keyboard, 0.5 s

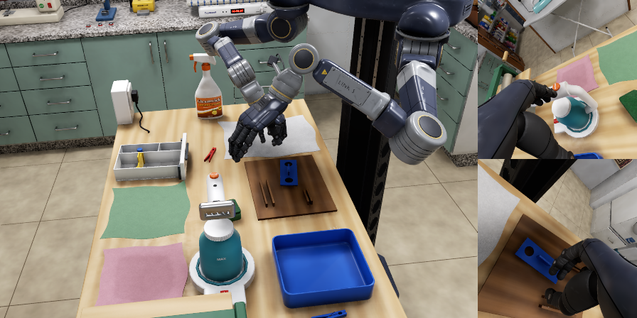R 65 801 1265, -16 98 -14, 99 15 -7, 20, tips 15 30 124, 24 64 126, 6 65 125, -10 40 66, -21 39 60. L 18 615 943, 1 100 0, 93 -1 38, 96, tips 15 12 123, 21 -106 124, 4 -106 125, -13 -107 122, -28 -104 102. Base. Camera 936, -2 57 82, 100 4 0

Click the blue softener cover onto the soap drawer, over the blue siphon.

R> d53 f18 s13 i7 l13
